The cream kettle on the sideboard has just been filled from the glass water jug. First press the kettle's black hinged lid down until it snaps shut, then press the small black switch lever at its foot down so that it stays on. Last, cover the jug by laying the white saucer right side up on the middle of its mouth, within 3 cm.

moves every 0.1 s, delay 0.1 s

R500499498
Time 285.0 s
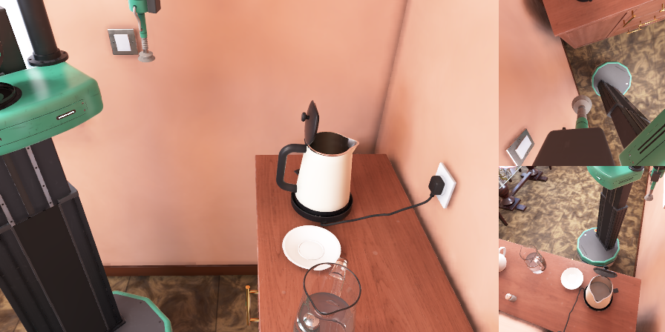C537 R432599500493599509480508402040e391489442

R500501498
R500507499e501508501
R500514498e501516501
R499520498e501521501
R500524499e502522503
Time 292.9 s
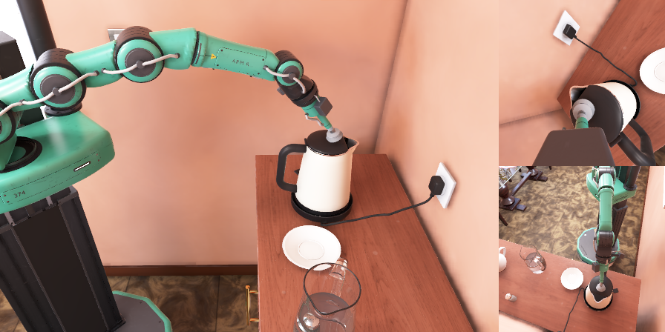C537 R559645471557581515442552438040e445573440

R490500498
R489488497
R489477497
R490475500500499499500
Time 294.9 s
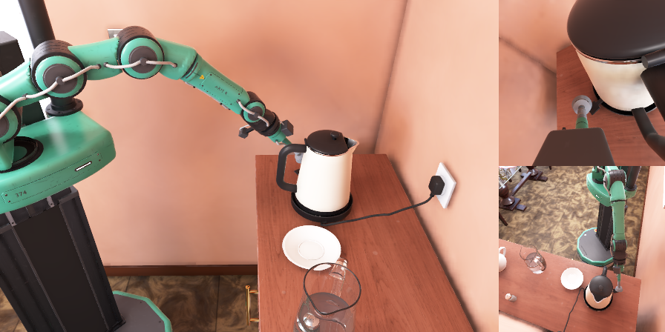C537 R539677496558577526493536407040e441578451

R505523501
R504520501
R502520501
R500520500
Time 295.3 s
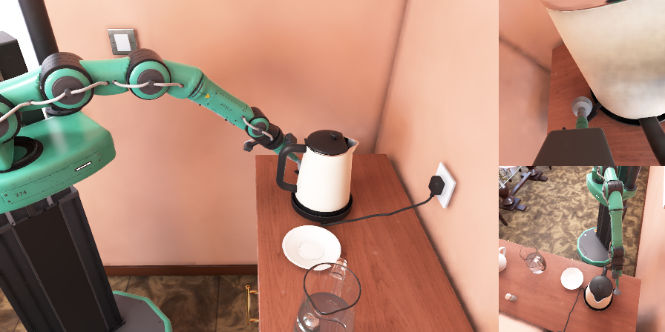C537 R543689497559576526496536407040e443590452

R500515500
R497513498
hold
hold
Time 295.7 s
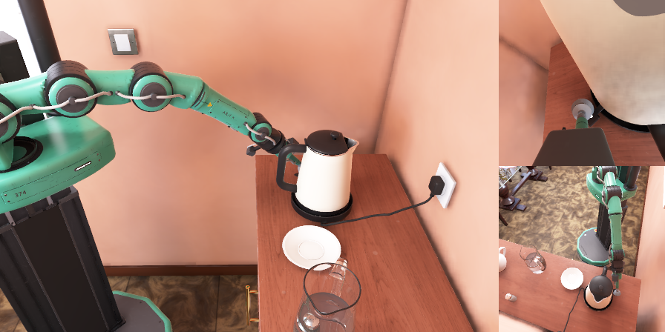C537 R545692498560576526496536407040e443597452

R492501495
R489492494
R489484494
R489479495
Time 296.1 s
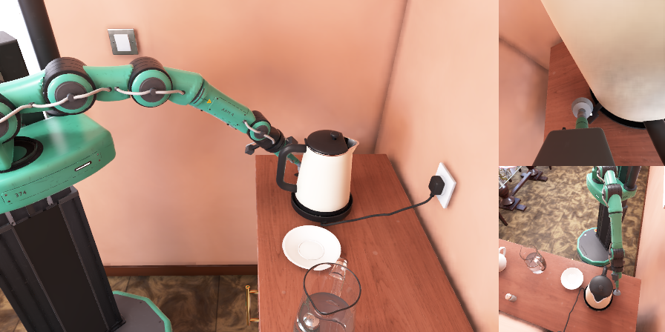C537 R544690497559576526495535407040e443592452

R484478497
R475481497500499500500
R463484493499498501500
R455483488
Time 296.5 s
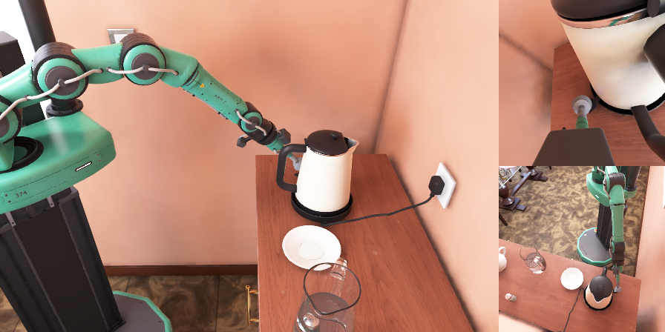C537 R536683496559576526496535407040e440578452

R452485480500500502500
R453488473
R459492465499502502500
R467495458499504502500
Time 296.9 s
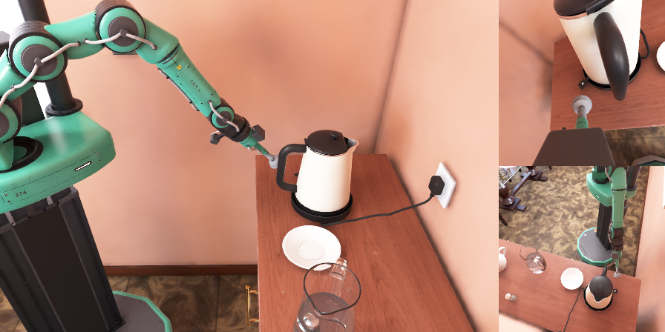C537 R517677488557577527496535406040e433560449

R478499452499507502500
R489503448499509502500
R502506446499510502500
R512507447499511502500
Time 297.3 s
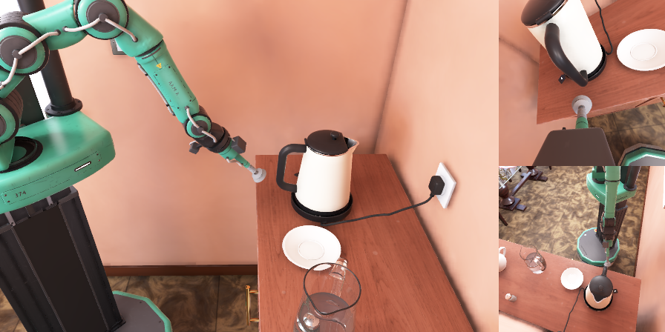C537 R506676469558579520487534407040e430552441

R521508450499511502500
R528508453500510502500
R534508457500509502500
R538508461499509501500
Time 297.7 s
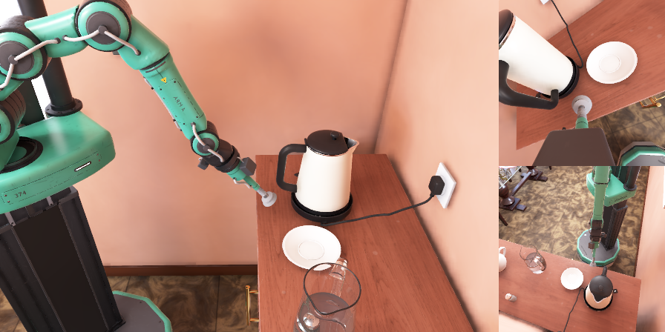C537 R514680447558581511471533410040e435556432

R541508464499508501500
R542508466500507501500
R541508468500506501500
R537508472500504500500
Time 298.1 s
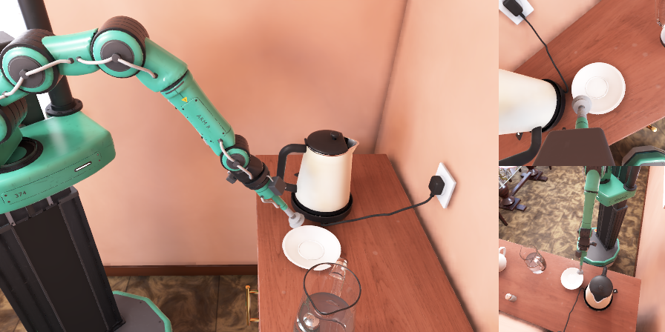C537 R532684432556583504460531414040e442566425

R527508478500503500500
R516507484500503500500
R506503491
hold
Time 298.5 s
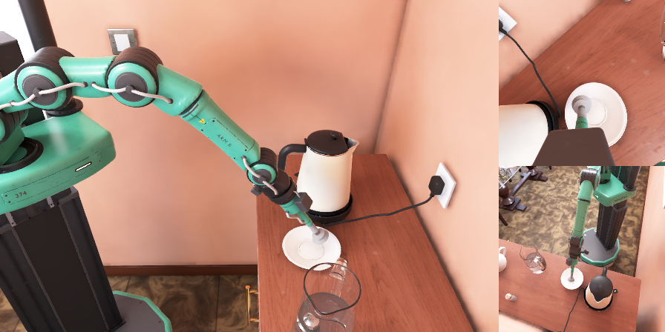C537 R545688422555583501455531416040e447578421

R499498500
hold
R499500500
R502506500
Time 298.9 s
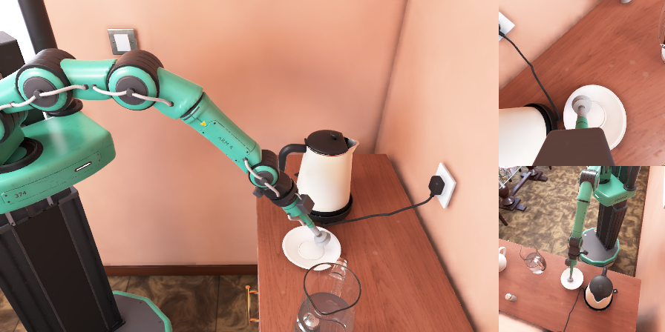C537 R545688422556583500454531416040e447578421

R505512501
R507516501
R508517501
R507515500
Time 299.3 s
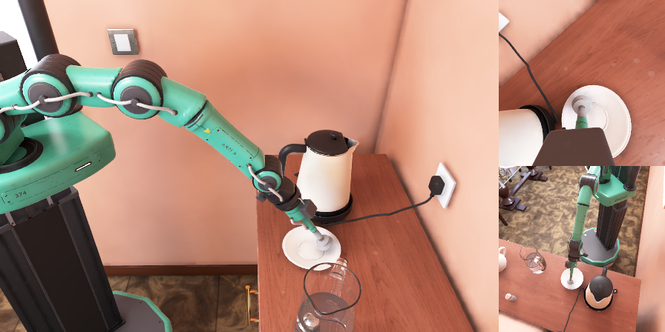C537 R547692422555583500454531417040e448584421

R505513500
R504512500
R502513500
R499510499
